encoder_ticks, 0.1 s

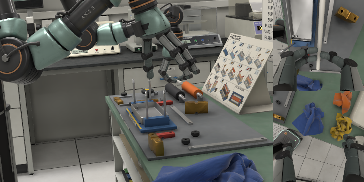R joints 11 18 121 23 -111 57, 489 -280 1136, 31 7 -95, 67 -72 17, 126, tips 0 -75 146, 12 74 147, -12 74 147. L joints 11 8 94 8 -105 -158, 478 285 986, 1 0 -100, 93 37 1, 4, tips 0 12 129, 12 -9 131, -12 -9 130. Torso joints 923. Base. Camera 552 -1286 1332, -13 96 -23, 99 12 -5
2172,2254,3420,2315,783,2701,126,0,-75,146,12,74,147,-12,74,147,2176,2142,3116,2144,858,250,4,0,12,129,12,-9,131,-12,-9,130,923,0,0,2048

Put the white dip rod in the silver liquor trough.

2172,2254,3420,2314,783,2701,126,0,-75,146,12,74,147,-12,74,147,2123,2248,3160,2252,870,254,0,0,7,126,12,-4,128,-12,-5,128,924,0,0,2048
